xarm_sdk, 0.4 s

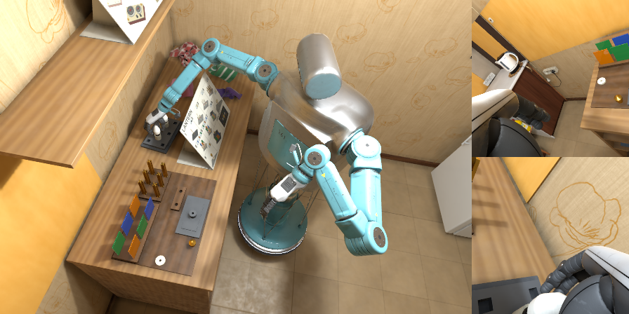R 435 -574 91, 0 0 -100, 95 -32 0, 40, tips 15 19 125, 24 74 126, 6 74 125. L 376 171 387, 0 0 -100, -100 0 0, 96, tips 15 12 123, 21 -106 124, 4 -106 125. Base. Camera 807 391 1271, -41 -41 -82, -77 63 7
right.set_servo_cartesian([435.0, -574.2, 90.8, -179.9, 0.0, 71.1])
right.set_gripper_position(350)
right.move_thumb(15.4, 19.3, 124.8)
right.move_index(23.8, 73.9, 125.8)
right.move_middle(6.0, 73.7, 125.4)
left.set_servo_cartesian([375.7, 171.2, 387.4, 180.0, 0.0, -90.0])
left.set_gripper_position(850)
left.move_thumb(15.2, 12.0, 123.1)
left.move_index(21.2, -105.7, 124.2)
left.move_middle(4.1, -106.2, 125.3)
base.move(0.0, 0.0, 0.0)

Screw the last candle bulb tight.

right.set_servo_cartesian([434.9, -574.5, 91.3, -179.8, -0.2, 71.4])
right.set_gripper_position(250)
right.move_thumb(15.4, 26.3, 124.8)
right.move_index(23.8, 67.9, 125.8)
right.move_middle(6.0, 68.7, 125.4)
left.set_servo_cartesian([375.9, 171.3, 387.6, 180.0, 0.0, -90.0])
base.move(-0.1, -0.1, 0.0)
